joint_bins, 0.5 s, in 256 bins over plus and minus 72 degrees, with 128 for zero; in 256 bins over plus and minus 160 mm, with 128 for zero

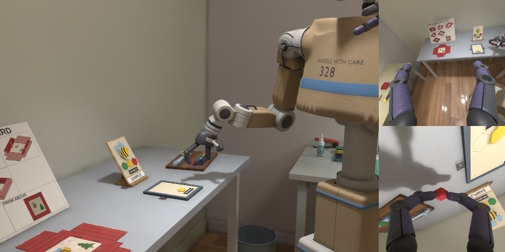R joints -11 17 3 115 23 -83 -27, 343 -455 55, 36 -32 -88, 93 18 31, 20, tips 0 -20 130, 0 17 131. L joints 95 71 -24 142 -79 19 -148, 347 237 537, 67 -58 -46, -71 -67 -21, 126, tips 0 75 146, 0 -74 147. Torso joints 633. Base. Camera 1108 801 484, -51 -84 -19, -86 52 0

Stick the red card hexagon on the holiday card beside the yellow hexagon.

156 117 128 106 133 107 140 11 128 128 128 128 128 128 128 128 128 128 128 128 128 255 128 128 128 128 128 128 128 128 128 128
